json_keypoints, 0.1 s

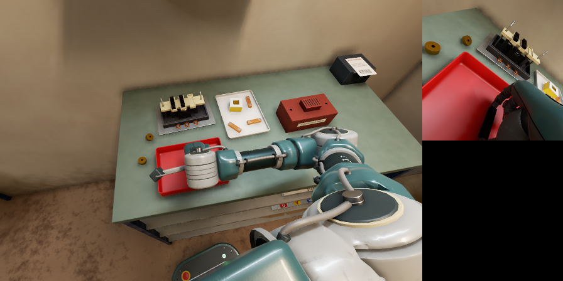R 390 -92 18, 0 0 -100, 98 -21 0, 37, tips 15 10 124, 14 79 125, 6 45 63, -10 43 56, -22 42 51. Base. Head -24 57. Camera 115 -32 606, 49 -22 -84, -41 -91 0
{"arm": {"points": [390.6, -92.3, 138.5, 362.5, -86.3, 18.5, 418.0, -98.4, 18.4], "thumb": [14.7, 9.8, 124.4], "index": [14.5, 78.6, 125.1], "middle": [6.1, 44.7, 63.0], "ring": [-10.0, 42.8, 55.8], "little": [-22.0, 41.9, 50.9]}, "base": [0.0, 0.0, 0.000], "head": [-0.422, 1.001]}

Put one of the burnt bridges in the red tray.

{"arm": {"points": [393.4, -92.8, 157.0, 363.5, -86.6, 37.1, 421.8, -99.3, 36.8], "thumb": [14.7, 8.5, 124.4], "index": [14.5, 81.6, 125.1], "middle": [6.1, 44.7, 62.9], "ring": [-10.2, 43.1, 55.8], "little": [-21.3, 41.1, 51.7]}}
